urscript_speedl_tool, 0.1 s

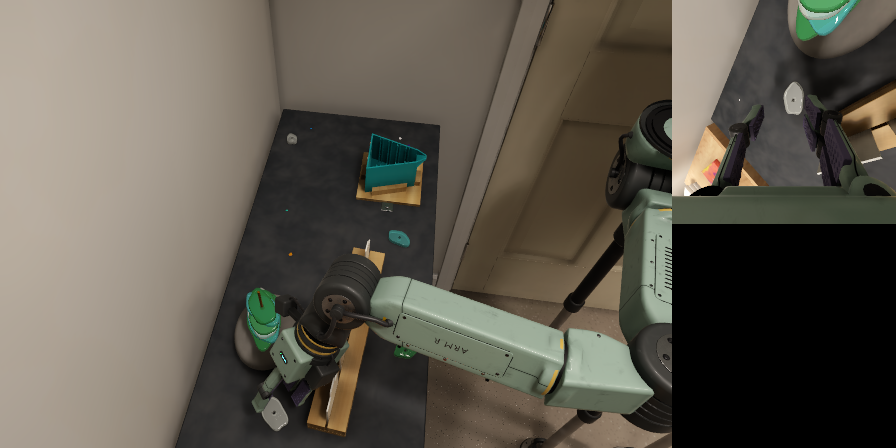R -82 769 265, -40 90 -20, 76 44 47, 51. Camera 840, 0 80 60, 100 0 0

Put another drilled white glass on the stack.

speedl(in_tool([-0.003, 0.001, 0.017, -0.12, -0.02, 0.02]), a=5)
rq_move(147)
